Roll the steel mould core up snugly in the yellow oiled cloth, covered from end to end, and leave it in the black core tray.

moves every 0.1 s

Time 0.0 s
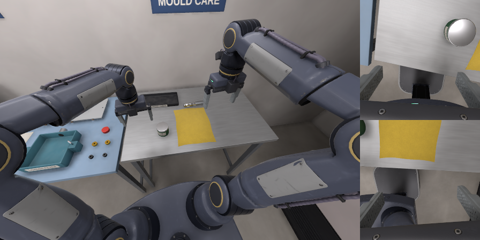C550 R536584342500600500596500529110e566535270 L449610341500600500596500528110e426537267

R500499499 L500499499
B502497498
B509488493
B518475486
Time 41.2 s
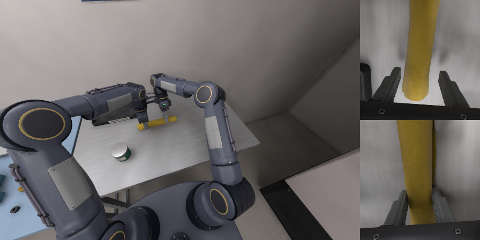C550 R477641367513588455474547584034e525571338 L449637359498600507530507405056e424548288

hold
R501499498499500499500 L501499499
hold
hold
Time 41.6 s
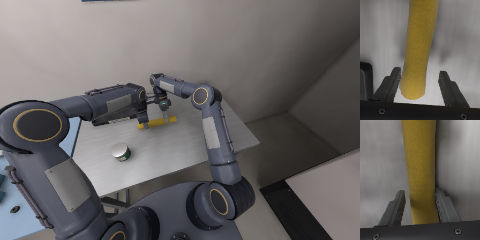C550 R477641367515587453474549583044e523574340 L449637359498600508530508405056e424547286

hold
R500500499
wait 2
R500499500501500500505 L500500500500500500497
R502495503505500501500 L502500504502500501500
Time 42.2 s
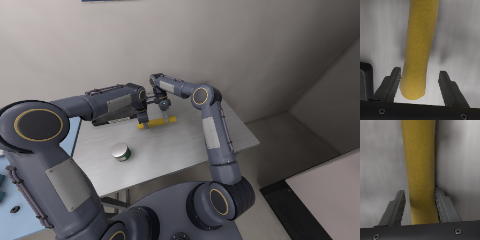C550 R477640368515588454474548584044e522574340 L449637359498600508530509405056e424547287

R506489507509500503512 L505501508503500501500
R514480510514500505500 L514502508506500502500
R524473510518500506500 L521504507509500503500
R538467503519500506500 L525504506510501503500
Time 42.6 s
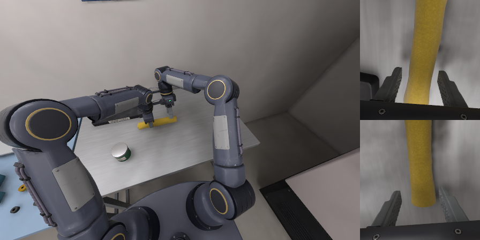C550 R485631372508597475472526592056e532562333 L456638363494598518529519406053e428547288

R548465496516500505500 L523506507510500503497
R551466493514500504500 L517507506508500502500
R546471492512500504500 L509508504504500501494
R534478494510500503500 L503506503502500501500
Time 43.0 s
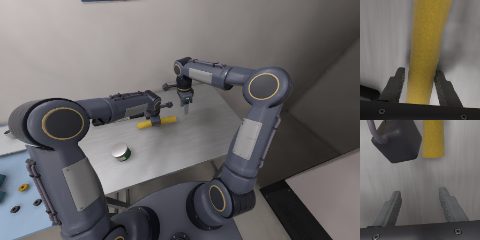C550 R505618369501600496471504596056e552546315 L462642366491596527528528408044e434547289

R523484496507500502500 L500504502501500501460
R511492497 L499501500500500500460
R503497499 L498501499500500500490
L498501499500500500490
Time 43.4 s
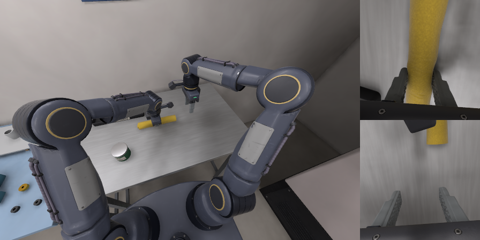C550 R509615369500600500471500596056e557543308 L462642366491596528528529408034e435547290

L499501499500500500490
L499501499500500500490
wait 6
R499499498
hold
hold
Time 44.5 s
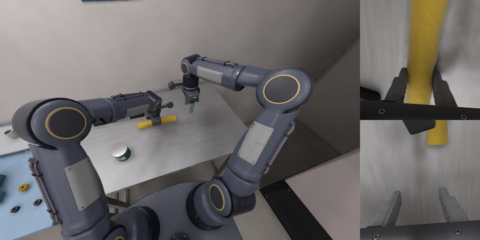C550 R509615368500600500471500596056e557543308 L462642366491596528528529408034e435547290

hold
L496490500
L493476502
L488459506
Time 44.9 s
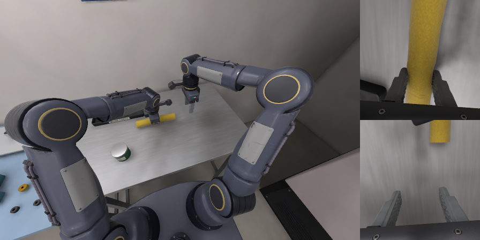C550 R509615368500600500471501596056e557543308 L460636367491596527528528408034e433546288

R500498498501500500500 L482448507
R500499499 L468455513
L456471519
L448484524
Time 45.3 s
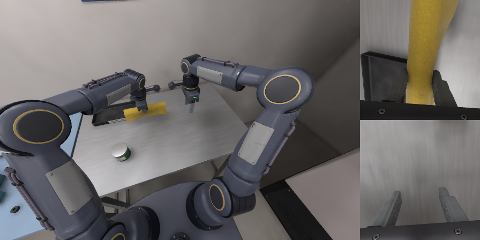C550 R509615369500600500471500596056e557543307 L445621374491596527528529408034e427545285

L448492524
R500499498 L445495524
L446496523501501500500
L447497524
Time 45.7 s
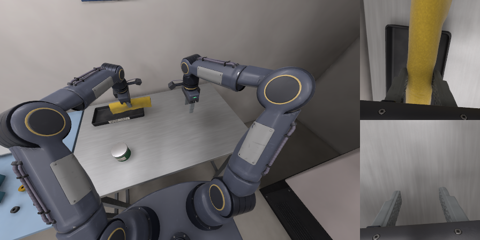C550 R509615368500600500471500596056e557543307 L422620385492596527527528408034e419552291

L448499524
L449505522
L456510519
L466511515
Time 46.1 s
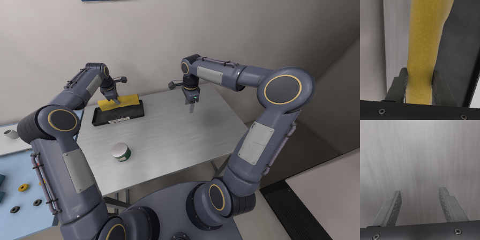C550 R509615368500600500471500596056e558543307 L401625395492596527527528408034e413563299

L478509510
L490504504
L498499500
hold
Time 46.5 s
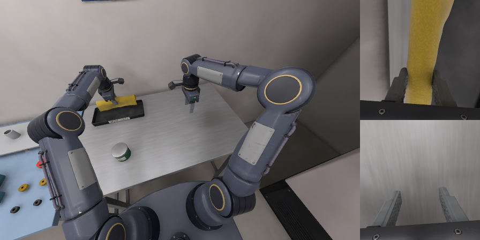C550 R509615368500600500471500596056e557542307 L397627397492596528527529408034e411569303

hold
hold
hold
hold
L501495498
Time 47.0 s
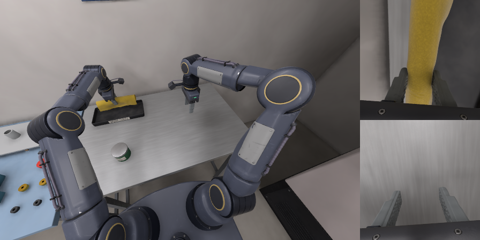C550 R509615368500600500471500596056e557543307 L397627397492596528527529408034e411568303

hold
hold
hold
L500497499
hold
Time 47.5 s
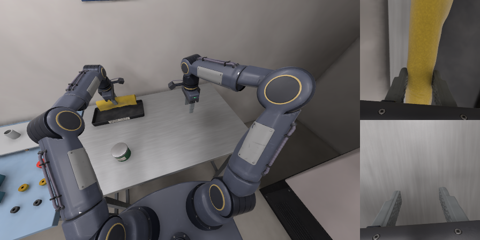C550 R509615368500600500471500596056e557543307 L397627397492596528527529408034e412568302

hold
hold
L500506495
L500515491
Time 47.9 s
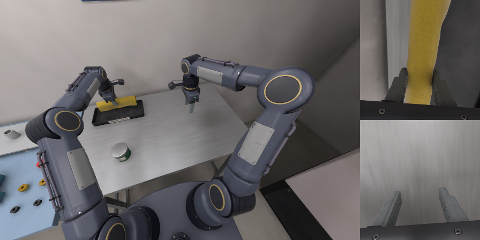C550 R509615368500600500471500596056e557543307 L397630396492596528527529408034e411568302

L501517486
L503513484
L505510483
L505509484
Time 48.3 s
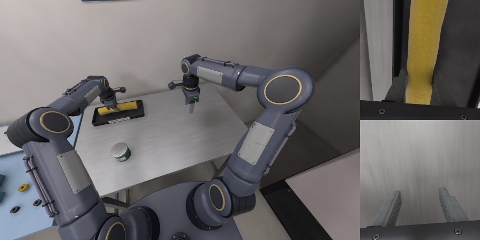C550 R509615368500600500471500596056e557543307 L398637390492596528527529408034e409564297

L504507486
L503505488
L503503488
L503502490500500501515
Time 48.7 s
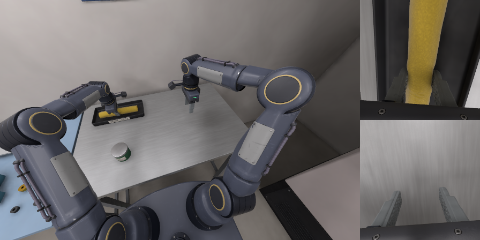C550 R509615368500600500471500596056e557543307 L399640385492596528527529408034e408561294

L503501493
hold
hold
hold
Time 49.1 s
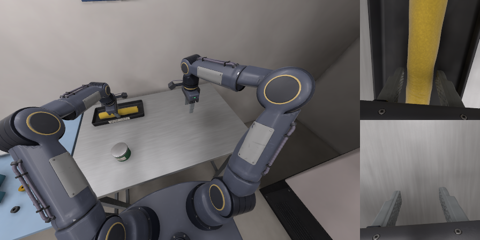C550 R509615368500600500471500596056e557543307 L400641384491596528527529408049e408560293

hold
hold
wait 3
L499500499
hold
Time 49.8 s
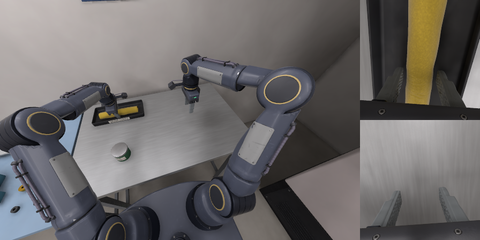C550 R509615368500600500471500596056e557543307 L399641384491596528527529408049e408560293

hold
hold
L500497499500500500503
L501488496
L502478493500500500508
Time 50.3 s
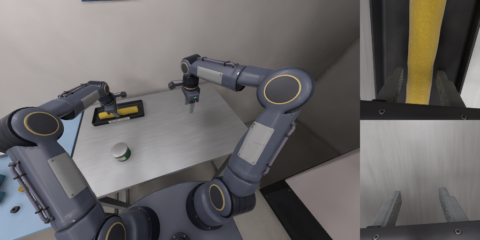C550 R509615368500600500471500596056e557543307 L399638383491596528527529408049e408559293

L501468490
L499462488498500499515
L495461486497500498500
L492463486496500498507
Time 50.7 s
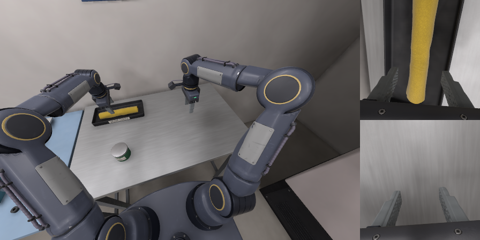C550 R509615368500600500471500596056e557543308 L398622379493597525527526407071e408554287

L489465487495500499500
L489466488494500499504
L491471489495500499500
L493478491497500499500
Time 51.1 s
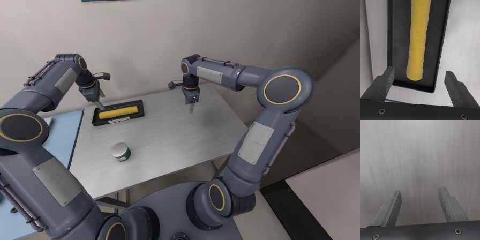C550 R509615368500600500471500596056e557543308 L394609374494598518528519406075e408553286

L496487494498500499500
hold
hold
hold
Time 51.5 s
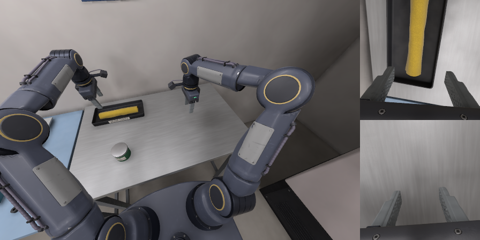C550 R509615368500600500471500596056e557543308 L393607373495599516528517405075e408553286

hold
hold
hold
hold
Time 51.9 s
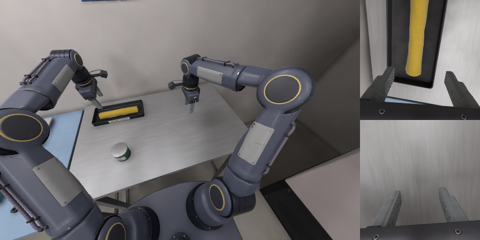C550 R509615368500600500471500596056e557543307 L393607373495599516528517405075e408553286

hold
hold
hold
hold
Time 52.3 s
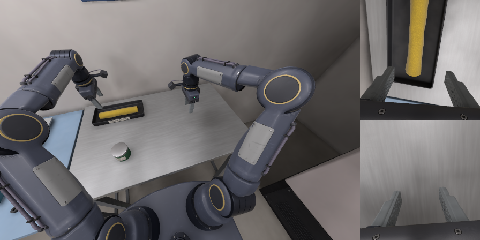C550 R509615368500600500471500596056e557543308 L393607373495599516528517405075e408553286

done
